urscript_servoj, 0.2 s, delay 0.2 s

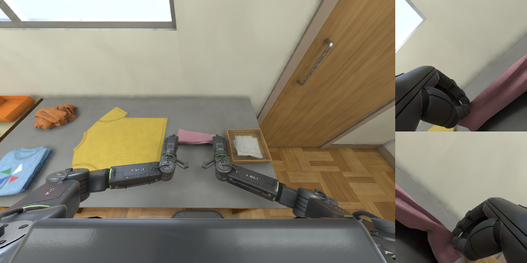R joints 19 32 -68 102 -48 -62 93, 493 -92 833, 61 0 -79, 79 0 61, 0, tips 13 38 102, 18 49 105, 4 48 104, -11 44 102, -24 47 92. L joints 34 39 -88 104 -42 -70 105, 493 114 834, 61 0 -79, -79 0 -61, 0, tips 13 -39 102, 17 -50 105, 4 -49 103, -11 -47 102, -23 -48 92. Torso joints 785. Base. Head 0 54. Camera 126 0 1445, 58 0 -81, 0 -100 0
servoj([0.3244, 0.5620, -1.1872, 1.7845, -0.8431, -1.0783, 1.6251]) # right
rq_move(255) # right
set_thumb([0.013, 0.038, 0.102]) # right
set_index([0.018, 0.049, 0.105]) # right
set_middle([0.004, 0.048, 0.104]) # right
set_ring([-0.011, 0.044, 0.102]) # right
set_little([-0.024, 0.047, 0.092]) # right
servoj([0.6017, 0.6762, -1.5421, 1.8141, -0.7349, -1.2230, 1.8410]) # left
rq_move(255) # left
set_thumb([0.013, -0.039, 0.102]) # left
set_index([0.017, -0.050, 0.105]) # left
set_middle([0.004, -0.049, 0.103]) # left
set_ring([-0.011, -0.047, 0.102]) # left
set_little([-0.023, -0.048, 0.092]) # left
set_torso([0.785])
set_base([0.000, 0.000, 0.0000])
set_head([0.0008, 0.9503])

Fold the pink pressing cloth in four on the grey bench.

servoj([0.2649, 0.5697, -1.2124, 1.7916, -0.9250, -1.1033, 1.6764]) # right
set_thumb([0.014, 0.044, 0.099]) # right
set_index([0.017, 0.043, 0.103]) # right
set_middle([0.004, 0.047, 0.104]) # right
set_little([-0.023, 0.047, 0.092]) # right
servoj([0.4876, 0.6765, -1.4997, 1.8177, -0.8414, -1.2289, 1.8495]) # left
rq_move(253) # left
set_thumb([0.014, -0.046, 0.099]) # left
set_index([0.017, -0.043, 0.103]) # left
set_middle([0.004, -0.048, 0.103]) # left
